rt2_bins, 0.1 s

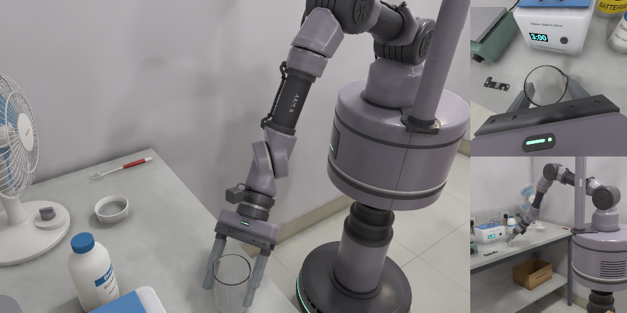R 363 582 848, 18 67 -72, 96 -26 0, 73. Camera 257 1013 1433, 17 -82 -54, -98 -20 -1

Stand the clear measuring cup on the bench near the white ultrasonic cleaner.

0 128 128 128 128 128 128 1
